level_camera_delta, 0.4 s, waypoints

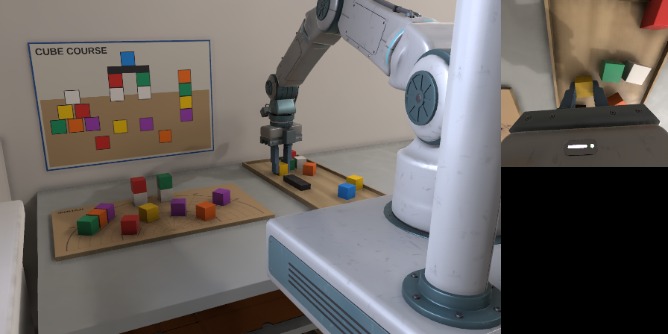R 82 357 1184, 0 100 1, 84 0 55, 29. Base. Camera 382, 0 29 96, 100 1 0

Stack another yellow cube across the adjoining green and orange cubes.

R497470497500499500472
